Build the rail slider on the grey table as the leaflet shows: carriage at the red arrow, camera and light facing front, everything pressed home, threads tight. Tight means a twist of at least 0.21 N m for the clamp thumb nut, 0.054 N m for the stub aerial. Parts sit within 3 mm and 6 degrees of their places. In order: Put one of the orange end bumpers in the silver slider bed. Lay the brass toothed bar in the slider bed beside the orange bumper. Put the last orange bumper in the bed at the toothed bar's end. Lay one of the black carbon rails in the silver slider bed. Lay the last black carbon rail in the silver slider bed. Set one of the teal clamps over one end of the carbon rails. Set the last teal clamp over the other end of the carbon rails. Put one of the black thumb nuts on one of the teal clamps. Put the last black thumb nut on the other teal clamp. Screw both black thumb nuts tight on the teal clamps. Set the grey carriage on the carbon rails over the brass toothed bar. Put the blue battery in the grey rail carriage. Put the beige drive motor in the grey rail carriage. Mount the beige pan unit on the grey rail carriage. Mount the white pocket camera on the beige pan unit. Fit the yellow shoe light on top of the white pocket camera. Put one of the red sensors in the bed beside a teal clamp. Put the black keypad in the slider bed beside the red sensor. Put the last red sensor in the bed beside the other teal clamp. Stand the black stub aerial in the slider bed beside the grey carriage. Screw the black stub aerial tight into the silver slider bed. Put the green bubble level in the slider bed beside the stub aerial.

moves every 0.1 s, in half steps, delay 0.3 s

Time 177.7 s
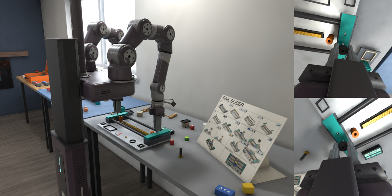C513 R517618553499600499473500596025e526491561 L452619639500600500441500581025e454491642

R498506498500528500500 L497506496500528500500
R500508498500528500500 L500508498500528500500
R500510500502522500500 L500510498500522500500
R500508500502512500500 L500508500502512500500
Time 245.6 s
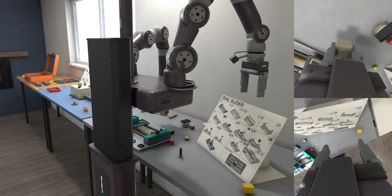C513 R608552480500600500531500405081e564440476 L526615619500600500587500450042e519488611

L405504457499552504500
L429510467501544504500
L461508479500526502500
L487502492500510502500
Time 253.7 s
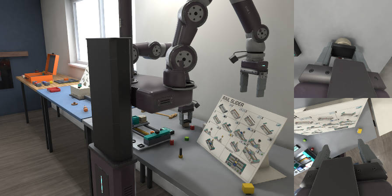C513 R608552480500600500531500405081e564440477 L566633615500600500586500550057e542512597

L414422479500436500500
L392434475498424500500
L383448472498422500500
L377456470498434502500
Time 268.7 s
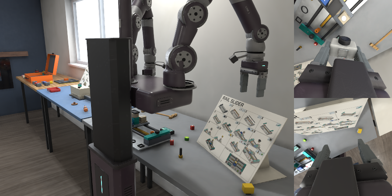C513 R608552480500600500531500405081e564440477 L506572602501600500516500599067e498448585

L442592486500436502500e478578590
L469592494500450502500
L489576495500462500500
L497542496502480500500
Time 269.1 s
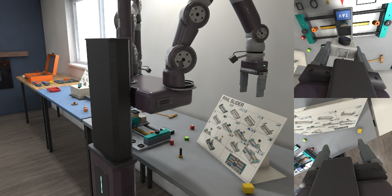C513 R608552480500600500531500405081e565440477 L487582597500600500459500591067e486453586

L497512496502494500500
hold
hold
L500498498
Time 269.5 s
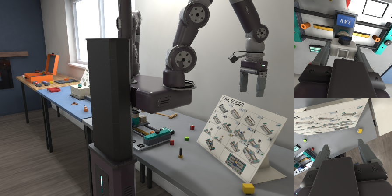C513 R608552481500600500531500405081e564440477 L484595596500600500439500579067e485468601

hold
L500502500
L500506500
L502508498498500500500
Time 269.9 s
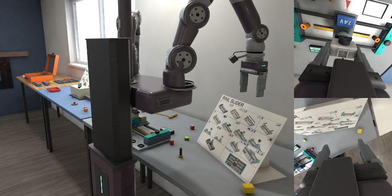C513 R608552480500600500531500405081e564440477 L484595596500600500439500579067e485468601

L500506498
L500504500
L500504500
L500504500
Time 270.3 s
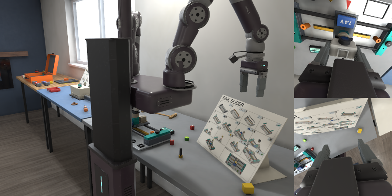C513 R608552480500600500531500405081e564440477 L485597596500600499439501579067e485469602

L498504498
L498504498
L500504500
L500502500
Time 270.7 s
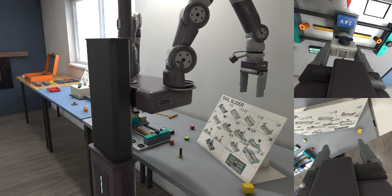C513 R608552480500600500531500405081e564440477 L485598596500600499439501579067e486471603

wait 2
L498508498
L498512498
L500516498
L500518498
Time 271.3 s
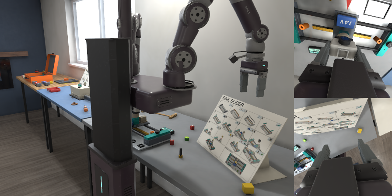C513 R608552480500600500531500405081e564440477 L485598596500600499439501579067e486472604

L498520500
L500522500
hold
hold
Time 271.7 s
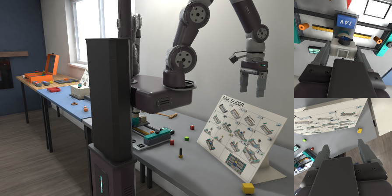C513 R608552480500600500531500405081e565440477 L485599596500600500439501579067e485472604

hold
L498512500
L498502500
L500498498
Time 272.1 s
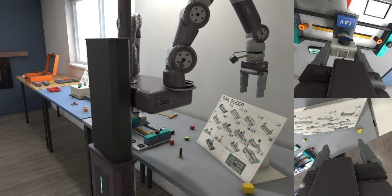C513 R608552479500600500531500405081e565440477 L485599596500600500439500579067e486472604

L500496498
L500494498
hold
hold
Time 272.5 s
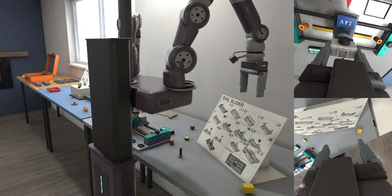C513 R608552480500600500531500405081e564440477 L485599596500600499439500579067e485472603

hold
hold
L500498498500500500518
L500500498
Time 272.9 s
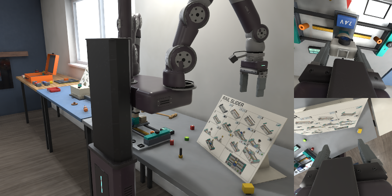C513 R608552480500600500531500405081e564440477 L485599596500600499439501579067e486472603

hold
hold
hold
hold
hold
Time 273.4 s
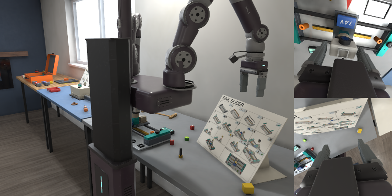C513 R608552480500600500531500405081e564440477 L485599596500600499439500579085e486472604

hold
hold
L500500498
hold
L500500498
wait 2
R482522488500490500500 L498468498
R464550477500478500469 L502436498500502500500
R449576465500460500500e533524487 L516412498500520500500e500454470
R442592458500446500500 L536402499500540500500
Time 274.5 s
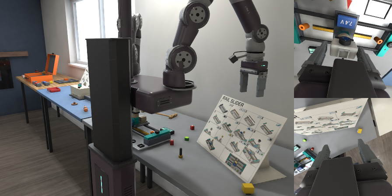C513 R608552480500600500531500405081e564440477 L485599596500600499439501579085e486472604

R443600455500452500500 L561416502500564500500
R451604450500466500500 L575438504500584500500
R464606444498470498500 L564460507500592500500
R480608440500464498500 L544470510498594500500
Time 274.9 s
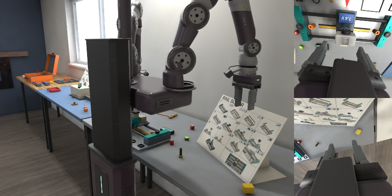C513 R598567474500600500556500417050e572445474 L488582596500600500451500587085e488455594

R497606434500444498500 L526472517498594500500
R513602430498426498500 L517472520500594498500
R524598428498424498500 L509472521500594498500
R531594431498432498500 L505470524500594500500
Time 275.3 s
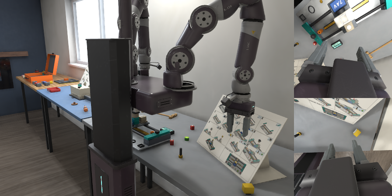C513 R590593461499600501579501438050e594468457 L502571598499600500522500597085e494446581

R527582446498452498500 L500470528500592500500
R519564463496470499500 L496472531500592500500
R509534481496484499500 L490472532500592500500
L487470534500594502500
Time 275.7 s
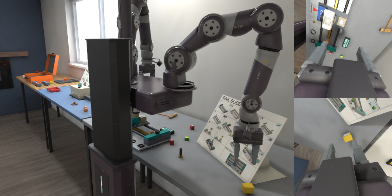C513 R596614446499600501599501485050e600489442 L504565603500600500580500560085e491443577

L485468536500592502500
L485468538500588500500
L485472538500574500500
L487480536500556502500
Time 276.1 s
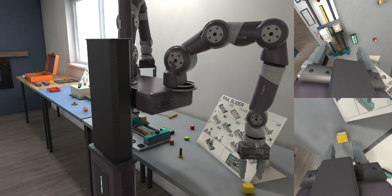C513 R597621443499600500600501496050e601493441 L503559609500600500600500504085e489442576

L491490523500530502500
hold
L498500500
L498500498500500500500
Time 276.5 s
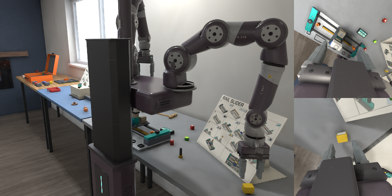C513 R597621443500600500600500495050e601493441 L501553617500600500586500448085e487442577

hold
hold
hold
hold
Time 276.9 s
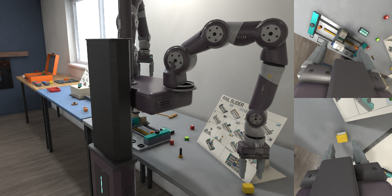C513 R597621443500600500600500495050e601493441 L501553618500600500585500447085e487442577

R498498502
L498500502
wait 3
R497532505502498500500
R495564507
R497570505500498500500
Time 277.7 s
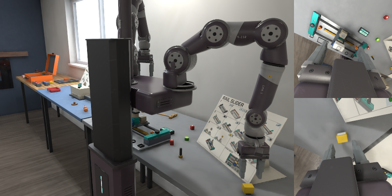C513 R597621443500600500600500495050e601493441 L501553618500600500585500447085e487442577

R500558500
R498532500
R496508501
hold
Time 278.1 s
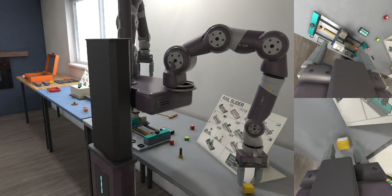C513 R597631444499600500600501496050e603504440 L501553618500600500585500447085e487442577

R498498500500500498460
R500498500500500500460
R498500500500500500465
hold
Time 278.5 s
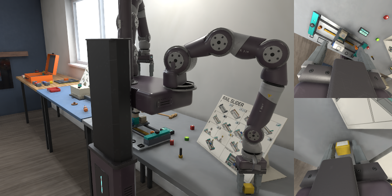C513 R597636444500600500600500497048e603508440 L500553618500600500585500447085e487442577

R498498500
hold
hold
hold
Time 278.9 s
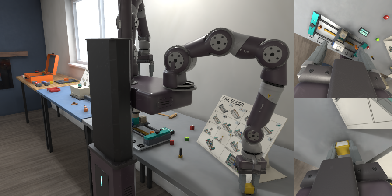C513 R597636444500600500600500497035e603508440 L501553618500600500585500447085e487442577

hold
R495470509500496500500
R491440521500490500500
R481430551500478500500
R469434583500468500500 L496500501
R462444604500458500500
R461456614502452502500
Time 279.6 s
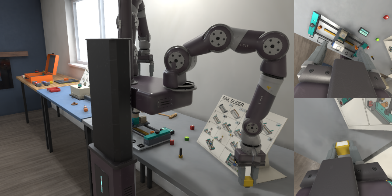C513 R596628447500600500600500502035e603502442 L501553618500600500585500447085e487442577

R460464617502446502500
R456468617502440502500
R454468617504436499500
R451468616504432501500
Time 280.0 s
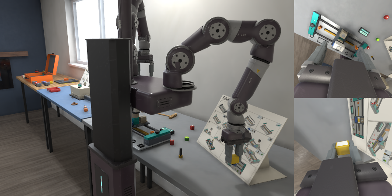C513 R588616472500600499592501538035e606491472 L500553618500600500585500447085e487442577

R447466612502430502500
R442462609502428502500
R436458604504428501500
R431458598502428502500
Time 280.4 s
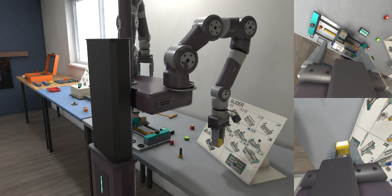C513 R580610493500600499568501573035e600486498 L501554618500600500585500447085e487442577

R426456595502428502500
R423452589503428504500
R419450586501432504500
R418450582501436504500
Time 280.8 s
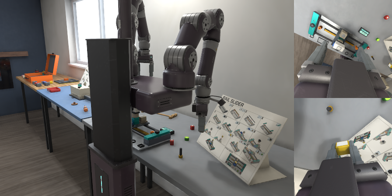C513 R566601515502600499522501598035e577476524 L500554618500600500585500447085e487442577

R418450580500440502500
R418450580502446502500
R420452580502452500500
R418456576500458500500
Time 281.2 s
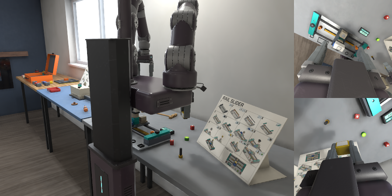C513 R547590536500600499468501595035e546462529 L500554618500600500585500447085e487442577

R428468566500468502500
R443480552501478504500
R468492529
R489496510
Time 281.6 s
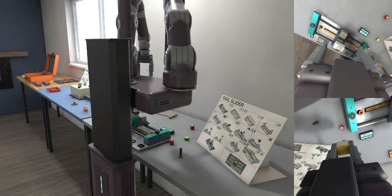C513 R533582551501600500443501582035e535458528 L500554618500600500585500447085e487442577

R500498500
hold
hold
hold
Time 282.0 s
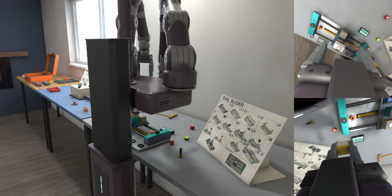C513 R527580556500600500438500578035e530458528 L500554618500600500585500447085e487442577

hold
hold
R501500496
hold
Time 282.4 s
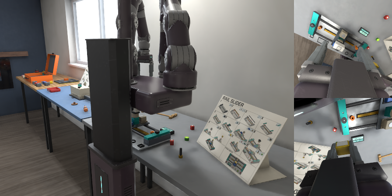C513 R527580556500600500438500578035e531458528 L500554618500600500585500447085e487442577

hold
hold
B500503500
B498511500
B496523500
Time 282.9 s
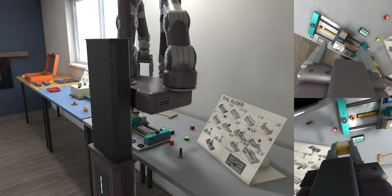C513 R527580556500600500438500578035e531458528 L500554618500600500585500447085e487442577

R494498503 B494534499
B493544499
B492552500
B491557500
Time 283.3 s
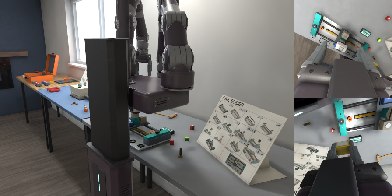C513 R523580560499600500438499578035e527458532 L496553622499600500585501447085e483442580

B491559499
B491558499
B491555499
B492549499
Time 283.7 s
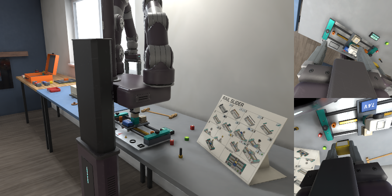C513 R503580579500600500438500579035e507458551 L476554641500600500585500447085e463442599

B494542500
B495532500
B497519500
hold
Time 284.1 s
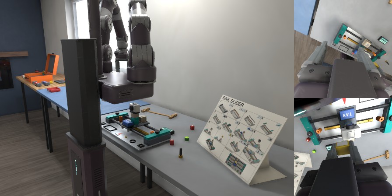C513 R489580592500600500438500579035e494458562 L462554654500600499585500447085e450442611

hold
hold
hold
hold
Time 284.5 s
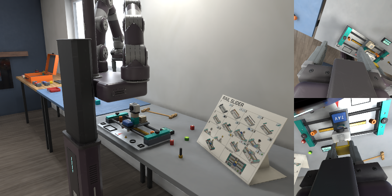C513 R484580597500600500438500579035e488458569 L457553659500600500585500447085e444441617

hold
hold
hold
R503502494
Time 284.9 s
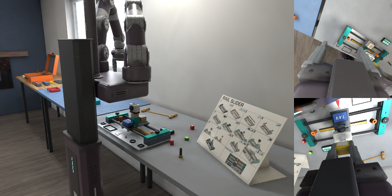C513 R484580597500600500438500579035e487458569 L457554659500600500585500447085e444442617

R503522492
R503540492
R501532494
hold
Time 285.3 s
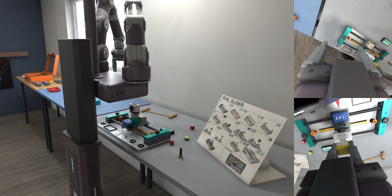C513 R484581596500600500438500579035e487458569 L458553659500600500585500447085e444442617

hold
hold
hold
R500506498495500507500
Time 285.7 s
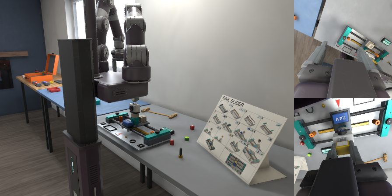C513 R485586596500600500438500579035e487463572 L457554659500600500585500447085e444442617

R498512500492500513500
R498510500
R500506498499500504500
R500504498
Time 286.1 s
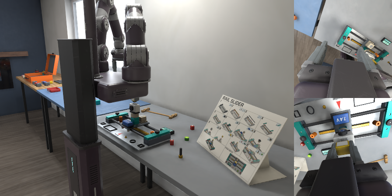C513 R485587595497600497438500579035e488463573 L457554659500600500585500447085e444442617

R500504498
R500506498
R500506498
R502504498
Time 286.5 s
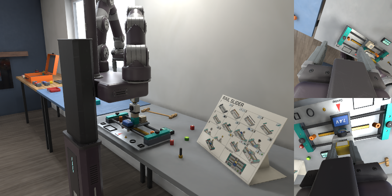C513 R484589596493600496438499579035e490465575 L457554659500600500585500447085e444442617

R501504496 L500498498
R499504496
hold
hold
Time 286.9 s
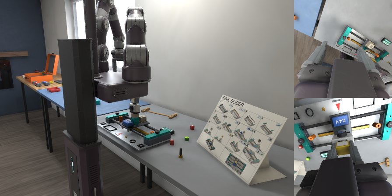C513 R485590596493600496438499579035e490466576 L457554659500600500585500447085e444442617

R499508496
R499512496
R499516496
R499518496
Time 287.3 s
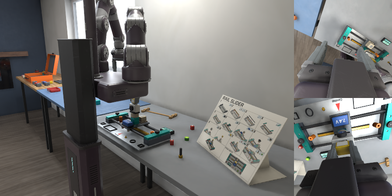C513 R484591596494600496438499579035e490467576 L457554659500600500585500447085e444442617

R499520496
R499522496
hold
hold
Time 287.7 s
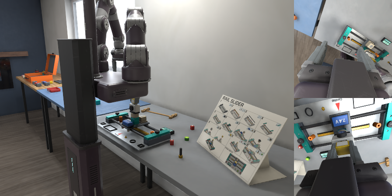C513 R485591596494600497438499579035e490467576 L457554659500600500585500447085e444442618

hold
R499512496
R501504496
R501498496
R501496494
R501494494
hold
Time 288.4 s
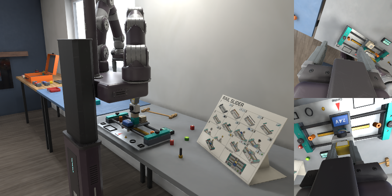C513 R485591596494600496438499579035e490467576 L457554659500600500585500447085e444442617

hold
hold
hold
R499498496498502500518
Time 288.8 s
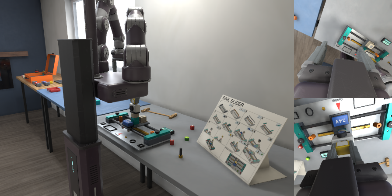C513 R485591596494600496438499579035e490467576 L457554659500600500585500447085e444442617

R499500496
hold
R500502498
hold
hold
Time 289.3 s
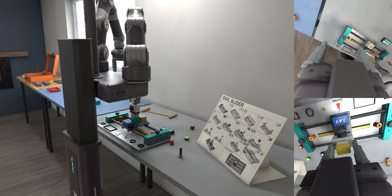C513 R485591595494600496439500579053e490467576 L457553659500600500585500447085e444442617

hold
hold
R499470496
R506440499500502500500
R532432510502512500500
